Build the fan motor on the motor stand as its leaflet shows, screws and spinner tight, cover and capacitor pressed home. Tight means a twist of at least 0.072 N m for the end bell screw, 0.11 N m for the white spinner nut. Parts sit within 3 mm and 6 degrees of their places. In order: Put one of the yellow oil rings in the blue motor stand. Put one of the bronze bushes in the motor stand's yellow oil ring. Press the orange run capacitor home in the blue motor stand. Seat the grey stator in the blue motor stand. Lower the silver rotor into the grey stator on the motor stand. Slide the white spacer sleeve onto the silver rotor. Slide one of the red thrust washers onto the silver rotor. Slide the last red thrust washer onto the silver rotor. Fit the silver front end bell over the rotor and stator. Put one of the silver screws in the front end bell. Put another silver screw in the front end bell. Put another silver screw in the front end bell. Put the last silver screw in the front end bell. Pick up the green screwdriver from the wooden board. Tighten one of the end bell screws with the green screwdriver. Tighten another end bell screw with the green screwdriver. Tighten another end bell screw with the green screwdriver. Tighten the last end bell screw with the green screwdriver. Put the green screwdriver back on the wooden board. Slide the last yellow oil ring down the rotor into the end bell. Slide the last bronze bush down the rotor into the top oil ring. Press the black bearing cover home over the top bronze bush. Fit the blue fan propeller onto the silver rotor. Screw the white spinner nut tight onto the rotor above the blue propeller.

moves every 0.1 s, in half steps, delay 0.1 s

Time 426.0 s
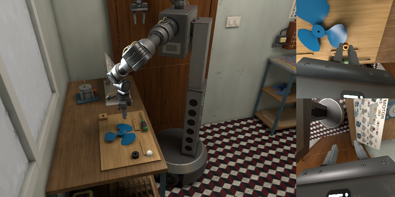C530 R483576636500600500404500473048e519489691 L459685520500600500506500600015e484577478

L431448573
L433442572
L434440570
L434440570e425482549
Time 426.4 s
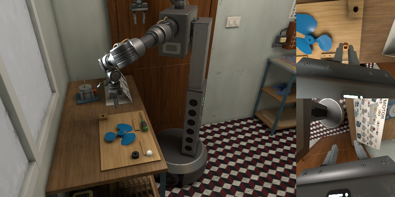C530 R483576636500600500404500473048e519489691 L445674534500600500506500600015e469577486

L436440569e428474552
L434440570
L434444573e430466563
L431450576e432458568
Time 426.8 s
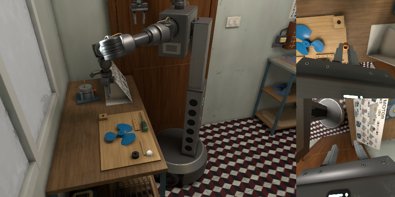C530 R483576636500600500404500473048e519489691 L432662549500600500506500600015e455572498

L430458577e432450580
L427470580e436460585
L424478580e442472585
L424490583e446488587
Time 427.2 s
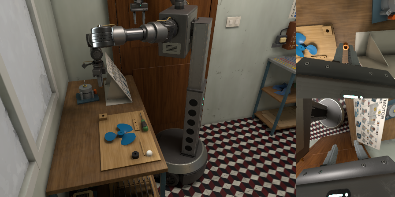C530 R483576636500600500404500473048e520490691 L417655564500600499506501600015e442564515

L422496584501500501500e450494594
L424500583
L422498581
L424496583
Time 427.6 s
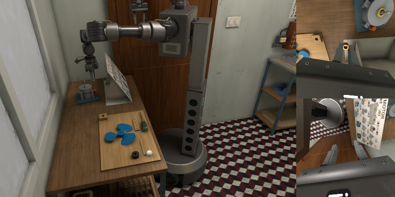C530 R483576636500600500404500473048e520490691 L401654581500600500506500600015e433563535

L424496583
L424498583
L427500577
L437512568
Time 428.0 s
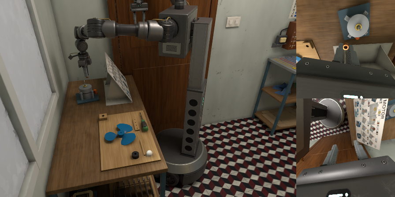C530 R483576636500600500404500473048e520490691 L386654598501600500506500600015e428565558

L452524552
L470528530
L487526512
L497518500
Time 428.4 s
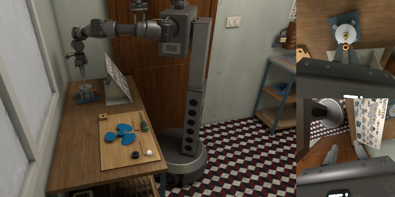C530 R483576636500600500404500473048e520490691 L379659605500600500506500600015e427570572

L500514497
L500512497
L500510500
L500506500
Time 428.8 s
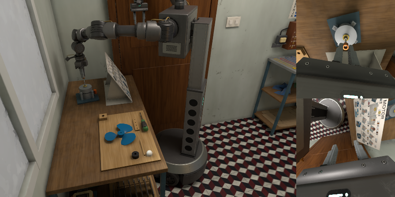C530 R483576636500600500404500473048e520490691 L379662605500600500506500600015e427572572

L500502500
hold
hold
hold
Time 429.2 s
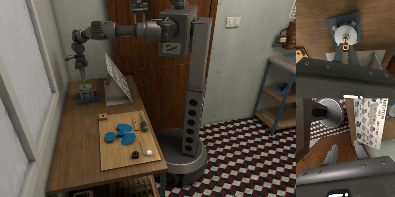C530 R483576636500600500404500473048e520490691 L379662605500600500506500600015e427572573

L500504500
L500508500
L501512501
L500512500
L500512500
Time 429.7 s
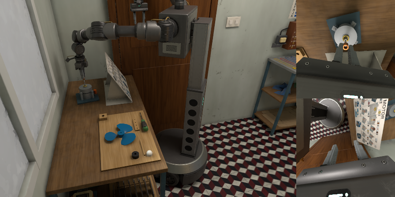C530 R483576636500600500404500473048e520490691 L379664605500600500506500600015e427573573

L500512500
L501512501
L500512500
L500510500
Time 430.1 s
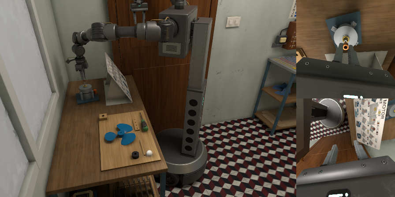C530 R483576636500600500404500473048e520490691 L379666605500600500506500600015e428575574

L500512500
L500512500
L500512500
L501510501
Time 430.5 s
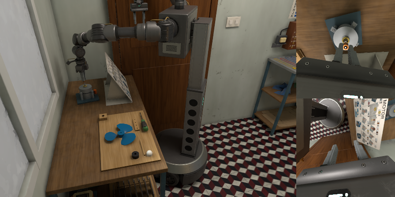C530 R483576636500600500404500473048e520490691 L379669605500600500506500600015e428577574

L501510501
L500512500
L500512500
L500510500
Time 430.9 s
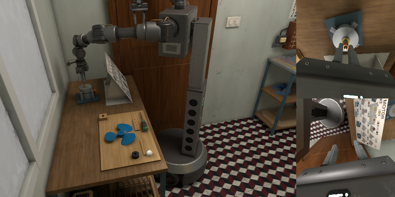C530 R483576636500600500404500473048e520490691 L379671605500600500506500600015e428578575

L500506500
L500504500
L501504501
L500504500
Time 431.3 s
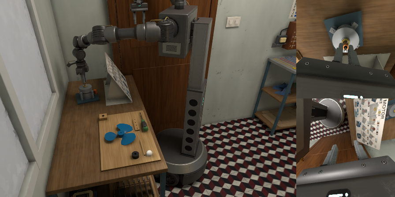C530 R483576636500600500404500473048e520490691 L379672605500600500506500600015e428579575

L500506500
L500510500
L500512500
L499510499
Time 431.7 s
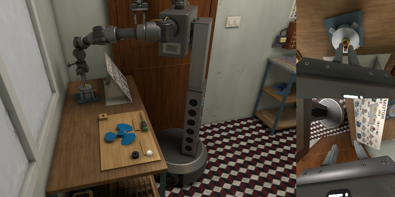C530 R483576636500600500404500473048e520490691 L379674605500600500506500600015e428580576

L500510500
L500508500
hold
L500504500
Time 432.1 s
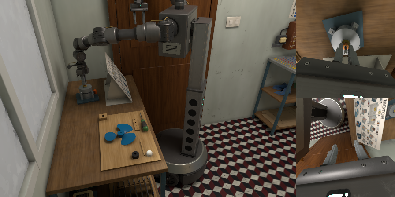C530 R483576636500600500404500473048e520490691 L379676605500600500506500600015e428582576

L500504500
L500506500
L500500500
hold
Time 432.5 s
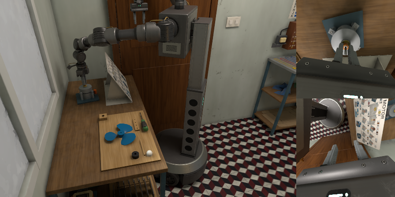C530 R483576636500600500404500473048e520490691 L379676605500600500506500600015e428582577

hold
hold
hold
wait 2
L501500501500500503500
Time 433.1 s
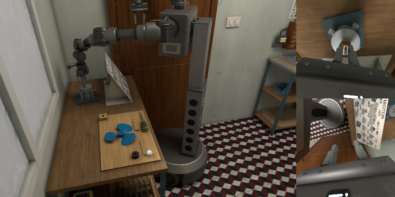C530 R483576636500600500404500473048e520490691 L379676605500600500506500600015e428582577

L503500500500500506500
L504500502500500506500
hold
hold
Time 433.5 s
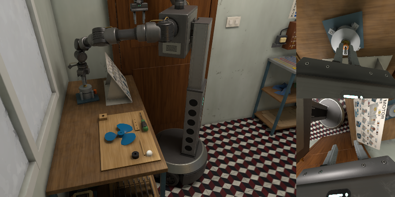C530 R483576636500600500404500473048e520490691 L379676605496600500507501600015e428581573

L501502501501500499500
hold
L499502501
hold
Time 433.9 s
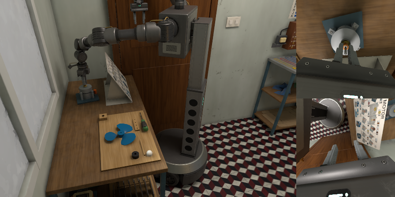C530 R483576636500600500404500473048e520490691 L379676605497600500506500600015e428581574

L499502499
hold
hold
L501498499
L503498500
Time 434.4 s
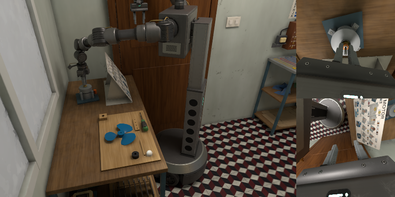C530 R483576636500600500404500473048e520490691 L379677605497600500507500600015e428581573

L503500500
hold
hold
L501502501
hold
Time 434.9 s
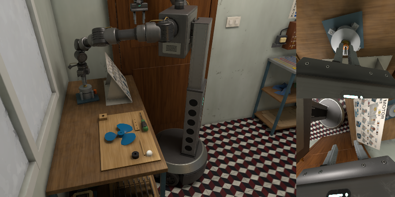C530 R483576636500600500404500473048e520490691 L379677605497600500506500600015e428581573

L500502500
L500504500
L500506500
L500508500
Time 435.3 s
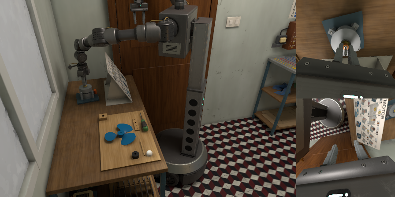C530 R483576636500600500404500473048e520490691 L379677605497600500506500600015e428582574

L500508500
hold
L500500500
hold
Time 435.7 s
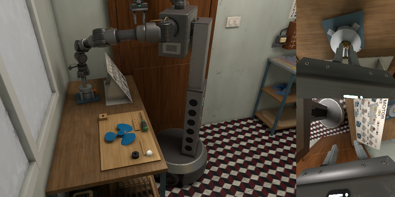C530 R483576636500600500404500473048e520490691 L379678605497600500507500600015e428583574

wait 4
L500500500500500500510
L501500501500500500509
hold
hold
